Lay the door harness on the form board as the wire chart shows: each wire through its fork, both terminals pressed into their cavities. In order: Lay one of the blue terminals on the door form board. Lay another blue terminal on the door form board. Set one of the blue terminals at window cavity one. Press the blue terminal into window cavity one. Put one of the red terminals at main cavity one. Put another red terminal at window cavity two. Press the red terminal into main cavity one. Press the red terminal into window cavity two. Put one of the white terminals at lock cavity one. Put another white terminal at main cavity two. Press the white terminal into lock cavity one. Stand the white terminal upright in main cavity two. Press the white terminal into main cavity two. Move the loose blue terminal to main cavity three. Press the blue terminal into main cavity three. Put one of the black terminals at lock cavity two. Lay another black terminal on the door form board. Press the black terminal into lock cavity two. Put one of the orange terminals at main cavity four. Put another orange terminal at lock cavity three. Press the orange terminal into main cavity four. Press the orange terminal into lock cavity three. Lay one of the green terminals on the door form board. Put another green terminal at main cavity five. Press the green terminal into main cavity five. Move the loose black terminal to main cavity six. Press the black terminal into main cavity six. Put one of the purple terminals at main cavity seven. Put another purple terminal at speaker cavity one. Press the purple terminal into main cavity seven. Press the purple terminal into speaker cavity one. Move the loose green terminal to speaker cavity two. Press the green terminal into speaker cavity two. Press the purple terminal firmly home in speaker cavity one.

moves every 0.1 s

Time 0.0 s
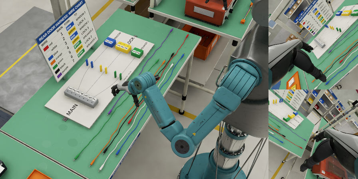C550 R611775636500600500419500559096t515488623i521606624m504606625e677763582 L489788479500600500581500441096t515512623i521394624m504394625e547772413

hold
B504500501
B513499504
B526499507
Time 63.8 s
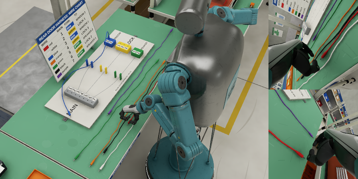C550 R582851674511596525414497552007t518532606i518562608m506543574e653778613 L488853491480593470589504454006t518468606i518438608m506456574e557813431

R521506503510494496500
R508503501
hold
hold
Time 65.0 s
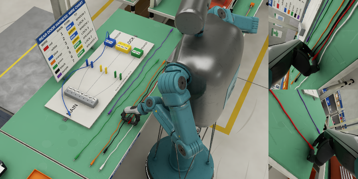C550 R585861670513593534412495547006t518532606i518562608m506543574e653787605 L490861495480593470588504453006t518468606i518438608m506456574e558815435

R500504500 L500504500i500505500
Ri500495500 Li501505500
Ri500496501 Li501505500
Rt501497500i500500501 Lt501503500i500501500
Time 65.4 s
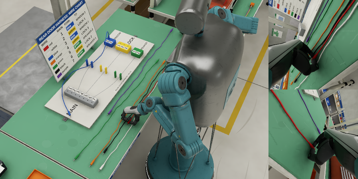C550 R584861670513593534412495547000t517536606i518557608m506543574e653787605 L489861495479593471588505453000t517464606i519443608m506456574e558815435

Rt501501498i501498498m500500499 Lt501498498i501504498m500500499
Rt501506496i501494496m500500497 Lt501493496i501507496m500500497
Rt501509496i501492495 Lt502490495i502510495
Rt501508497m500500497 L502503500m500500497
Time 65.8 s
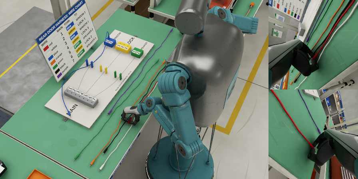C550 R584862670513593534412495547000t518536605i519557606m506544572e653787605 L489861495479593471588505453000t517464605i519444607m506456572e558815435

R498497499502500498500t501509496i502491496m500500497 L500498500497500501500m500500497
R494488499506500496500m500500497 L497490501494501503500m500500497
R487479499510500496500t501508497i501492497m500500497 L488481500492501505500t501490495m500500497
R480473498511500496500t501504498i500495498m500500497 L479474498492501506500t501493497i500507496m500500497
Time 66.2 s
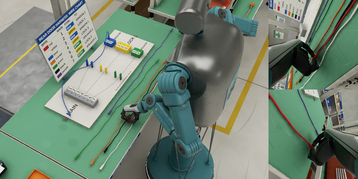C550 R582857670517590541411495546000t518536605i519556607m507544568e652790602 L487857495475590465587505452000t518464606i520444608m506456568e557816437

R472470496511500497500i500496498m500500497 L471471496493501507500t500496498i499505498m500500497
R466470495510500498500t501503498m500500497 L464471495494502507500m500500497e471508504
R462472494508500500500m500500497 L459472494497502506500m500500497
R458475493506500501500m500501498 L456475493499501505500m500499498
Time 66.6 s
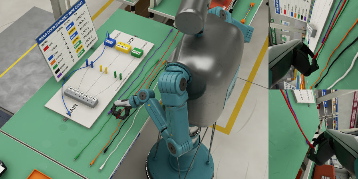C550 R569844668519583553411491545000t518535605i519556607m507544564e646799601 L473845493466585458586509449000t518465606i519444608m506456564e546819439

R456479492505499503500 L453477492500501505500
R454482492504499504500 L452480492501502505500m500499499
R453485492503499504500 L451483493502502505500
R452487493503499505500 L450486493503502505500t500494498i501506497
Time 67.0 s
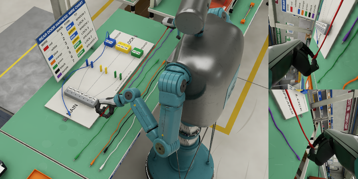C550 R549836665515580558412484544000t519535605i519556607m507545563e633808605 L452836490460582460584515447000t518465606i519444608m506455563e532820439

R452490496502498505500t500504498m500501499 L450489496503502505500t501493497i502507496
R452493499502498505500t500506498i501495498 L450492500503502505500t501492496e467494501
R452496505502499504500t500507497i501494497 L450496505502502505500t501491495i502508495e467495507
R451499511502499504500t500508497i502493496 L450498510502501505500t501490495i501509494e468496513
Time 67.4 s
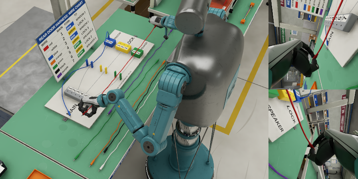C550 R529833664509579561412477542000t518535606i519556607m507545563e615814608 L431832490453581464581523446000t518464606i520445608m506455562e518818440

R452500516502499504500t500509496i502492495 L451500516503501504500t501490495i501510494e469497520
R452501519502498504500t500510495i502491494 L452501520503502503500i500510494
R452502521502498504500t500509495 L452503522502502503500
R453503522502499503500t501510495i501490494 L452503522502502504500
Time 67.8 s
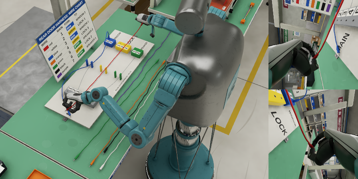C550 R508833671504577563413471540000t518536605i521556607m507546562e596816612 L410833497449580467579528446000t517464606i521445608m506455562e504816450

R453503522502499503500 L452503522502501504500
R452502522502498504500 L452503522502501503500
R453503523502498504500 L452503522502502503500
R453503523502499503500 L452503523502502504500
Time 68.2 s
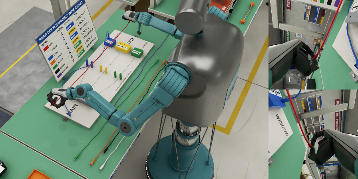C550 R487834681499575566414467538000t518537605i525555607m507546562e576812614 L389833506445578470577533446000t517464606i520445608m506455562e491811463

R463503517501499503500 L463502518
R482502508 L482501509
L497501503500501501500
Rt502507497i495492495 Li501509494
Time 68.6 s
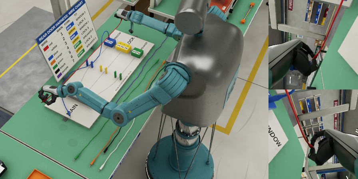C550 R477834685497575566414464537000t518537605i525555607m507546562e566807614 L379834510443577471576535445000t517464606i520445608m506455562e485806471

Rt502504499i495494497 Lt501494497i500506496
Rt502503499i496495497 Lt501495498i500505497
Ri500496498 Li501505497
R501501501
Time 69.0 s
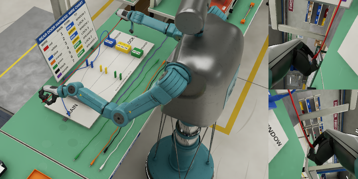C550 R477834685497575566414464537000t519535606i519555608m507546562e566807614 L379834510443577471575536445000t518465606i519445608m506455562e485806470

hold
R501501501
hold
hold
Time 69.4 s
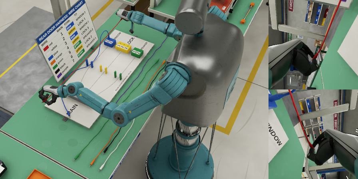C550 R478834685497575566414464537000t520535606i519555608m507546562e566807614 L379834510443577471575536445000t518465606i519445608m506455562e485806470

hold
hold
hold
hold
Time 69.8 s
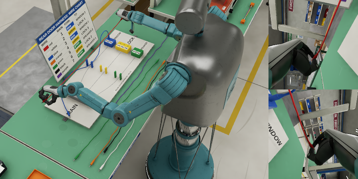C550 R478834685497575566414464537000t520535606i519555608m507546562e566807614 L379834510443577471575536445000t518465606i519445608m506455562e485806470

hold
Rt500506497i501495498
Rt499505497i500496498
hold
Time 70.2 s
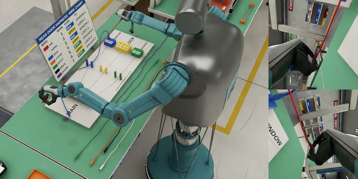C550 R478834685497575566414464537000t519535606i519555608m507546562e566807614 L379834510443577471575536445000t518465606i519445608m506455562e485806470

hold
Ri501496498
hold
Lt500494497
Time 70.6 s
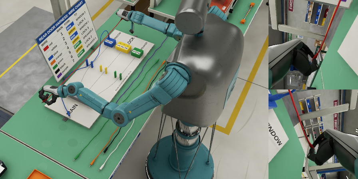C550 R478834685497575566414464537000t519535606i519555608m507546562e566807614 L379834510443577471575536445000t518465606i519445608m506455562e485806470

hold
Rt500506497
R500504501501501500500i501495497 L500504499i501506497
R500518501503502499500 L499519499501500499500t499493497
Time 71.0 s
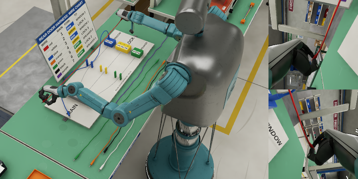C550 R478835685497574567414464537000t519535606i519556608m507546562e566807614 L379834510443577471575536445000t518465606i519445608m506455562e486806471

R501532500505504498500t500507497 L499533499502500499500
R501536500 L499536499503500499500t500492496i502507496
R500529499500502500500 L501529500504500498500t501491496i502509495
R497512494495501503500i501494497 L505512505507500496500t501490495i502510494
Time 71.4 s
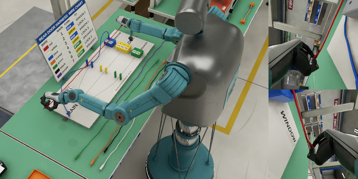C550 R478848685501572569415464539000t519536606i519556608m507546562e562808610 L379847510444579474576536447000t517464606i520445608m506455562e487807474

R494497489491500506500t500509496i501492496 L508498511511499494500t501488494i501511493
R493490485487500509500t500506497i501494497 L510490513514500493500t500490495i500510494
R494489485486500510500 L511489513516500493500t501494497i498506496
R495489486485500511500 L510490511517500493500
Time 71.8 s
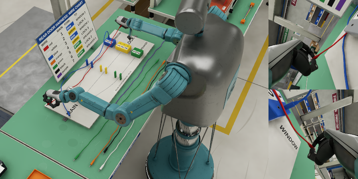C550 R475846679493582557420461546000t518536606i519556608m507546562e563810609 L383845516452587490580539454000t516464606i519445608m506455562e488808472

R495490487485500512500 L510490510518500493500
R496492488485500512500 L509491509518500493500
R496493488485501513500 L509493508518499493500
R496493489485501513500 L509494508518499493500
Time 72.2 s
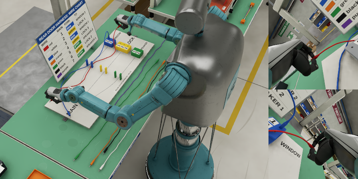C550 R473842673478590538427459555000t518536606i520556608m507546562e566811609 L388842520461591513584541465000t516464606i519445608m506455562e489809469

R497495489486501513500 L510495508519499494500
R497497489486502513500 L510496508519498494500
R496498487485502513500 L510498509518498494500
R495499487485502513500 L510500510518498493500
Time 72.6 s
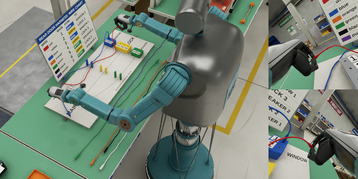C550 R471841667461590519436459565000t518536606i520556608m507546562e568813607 L392840525468588536589541479000t516464606i519445608m506455562e492812467

R494501486485503512500 L510501511518498493500
R493502486485503512500e504504497 L510502511518498493500
R493503485485503512500e507502501 L509504512518497493500
R494505486485503512500e505502499 L509504513518497493500
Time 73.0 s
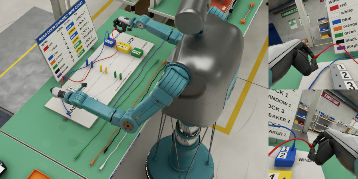C550 R468841661446584502446464576000t518536606i520556608m507546562e570814606 L396840530475578558593536492000t517464606i519445608m506455562e495814468

R493505486484502512500e504502499 L509504514518497493500
R493505486484502511500e504502501 L508505513518498492500
R493505487484502510500e502501499 L507506513517498491500
R493505488484502511500e500501498 L507505511517498491500
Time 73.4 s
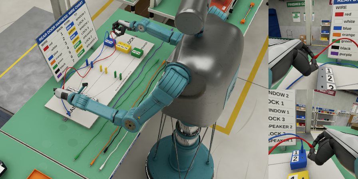C550 R464843654433573485454475585000t518536606i520556608m507546562e571815605 L400842537481563575597525504000t517464606i519445608m506455562e498815470

R493505489484502511500 L506505511517499491500
R494506490483501510500 L505506510517500491500
R494506491483500509500 L504505510517500491500
R494505491483500510500 L505505509517499491500
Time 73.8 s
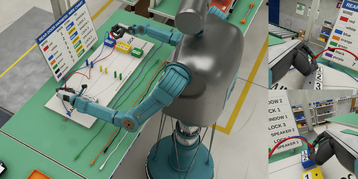C550 R461845649423557470458491590000t518536606i520556608m507546562e571815606 L403843542487545589599511509000t516464606i519445608m506455562e496815469

R494504492485500509500 L504505509516499491500
R497503496491500505500 L503503506510500494500
hold
hold
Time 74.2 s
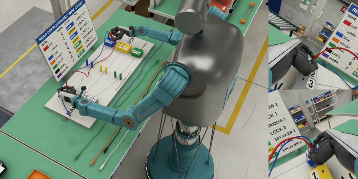C550 R459845647419546463459501591000t518536606i520556608m507546562e571814607 L404844545490532594599501511000t516464606i519445608m506455562e496815472

hold
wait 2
R499499499
Lt502495498i502507495
hold
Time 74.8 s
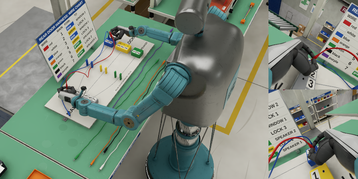C550 R459845647419546463458500591000t518536606i520556608m507546562e571814607 L404844545490532594599501511000t517464606i519445608m506455562e496815472

hold
hold
hold
hold
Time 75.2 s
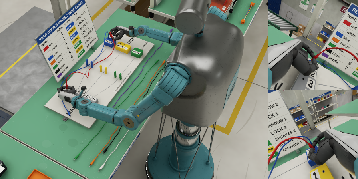C550 R459845647419546463458500591000t518536606i520556608m507546562e571814607 L404844545490532594599501511000t517464606i520445608m506455562e496815472

hold
hold
hold
hold
R500501499 L500503500
